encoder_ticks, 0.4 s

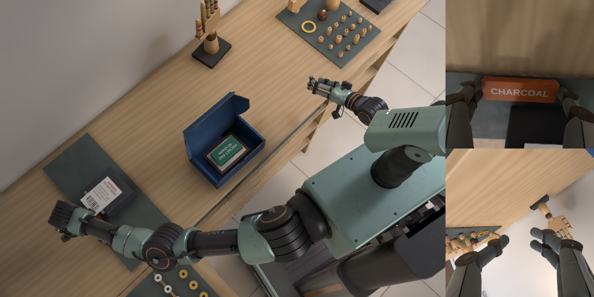R joints -30 11 133 10 -36 -59, 462 -232 144, 91 13 -41, 9 88 47, 34, tips 0 -26 146, 12 25 147, -12 25 147. L joints 33 47 37 46 -86 155, 461 639 27, 3 -14 -99, 98 21 0, 122, tips 0 70 146, 12 -69 147, -12 -70 147. Torso joints 741. Base. Camera -2 433 1402, 32 -19 -93, -53 -85 -1
1701,2178,3560,2162,1644,1379,34,0,-26,146,12,25,147,-12,25,147,2424,2585,2468,2568,1069,3815,122,0,70,146,12,-69,147,-12,-70,147,741,0,0,2048

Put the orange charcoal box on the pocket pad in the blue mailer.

1701,2178,3560,2162,1644,1378,34,0,-26,146,12,26,147,-12,26,147,2424,2585,2467,2568,1069,3814,102,0,60,149,12,-61,149,-12,-62,149,741,0,0,2048
